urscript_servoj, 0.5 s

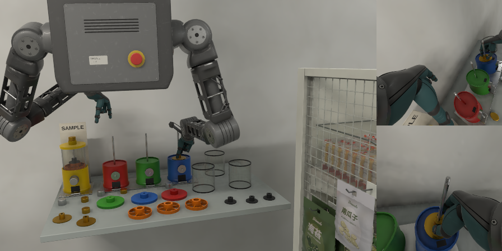R joints -5 17 -11 96 7 -45 49, 526 -230 124, 18 37 -91, 91 -42 1, 12, tips 15 28 124, 15 65 125, 6 45 63, -10 43 56. L joints 19 29 -31 122 26 -83 19, 482 112 332, 0 0 -100, -91 42 0, 72, tips 15 12 123, 15 -105 124, 6 -44 74, -10 -40 67. Torso joints 575. Base. Camera -1067 -79 572, 97 -12 -19, -13 -99 -3
servoj([-0.0789, 0.2925, -0.1901, 1.6764, 0.1207, -0.7866, 0.8573]) # right
rq_move(223) # right
set_thumb([0.015, 0.028, 0.124]) # right
set_index([0.015, 0.065, 0.125]) # right
set_middle([0.006, 0.045, 0.063]) # right
set_ring([-0.010, 0.043, 0.056]) # right
servoj([0.3289, 0.4997, -0.5463, 2.1319, 0.4518, -1.4571, 0.3387]) # left
rq_move(64) # left
set_thumb([0.015, 0.012, 0.123]) # left
set_index([0.015, -0.105, 0.124]) # left
set_middle([0.006, -0.044, 0.074]) # left
set_ring([-0.010, -0.040, 0.067]) # left
set_torso([0.575])
set_base([0.000, 0.000, 0.0000])

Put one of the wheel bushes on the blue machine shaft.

servoj([-0.0781, 0.2916, -0.1906, 1.6754, 0.1199, -0.7864, 0.8575]) # right
rq_move(194) # right
set_thumb([0.015, 0.020, 0.124]) # right
set_index([0.015, 0.073, 0.125]) # right
set_middle([0.007, 0.043, 0.073]) # right
set_ring([-0.010, 0.040, 0.065]) # right
set_index([0.015, -0.106, 0.124]) # left
set_middle([0.006, -0.044, 0.075]) # left
set_ring([-0.010, -0.040, 0.066]) # left
